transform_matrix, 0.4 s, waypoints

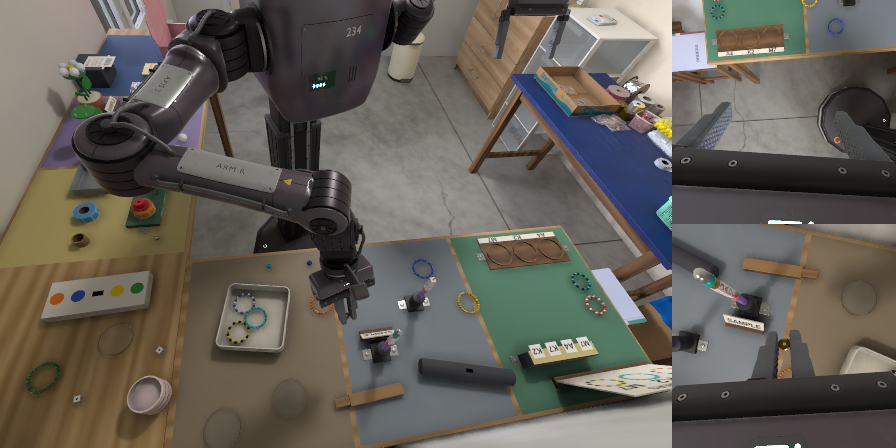R 564 -187 179, 42 -2 -91, -5 -100 -1, 12. L 285 421 456, 41 -14 -90, -48 -88 -8, 110. Base. Camera 705 -348 794, -46 33 -82, 48 87 8
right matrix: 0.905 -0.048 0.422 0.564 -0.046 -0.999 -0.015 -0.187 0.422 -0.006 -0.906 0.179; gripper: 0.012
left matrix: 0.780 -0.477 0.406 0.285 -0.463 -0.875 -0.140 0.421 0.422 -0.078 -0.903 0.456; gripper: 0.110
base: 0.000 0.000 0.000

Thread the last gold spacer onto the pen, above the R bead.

right matrix: 0.895 0.094 0.435 0.562 0.081 -0.996 0.048 -0.084 0.438 -0.007 -0.899 0.192; gripper: 0.000
left matrix: 0.779 -0.477 0.406 0.285 -0.463 -0.875 -0.140 0.422 0.423 -0.079 -0.903 0.456
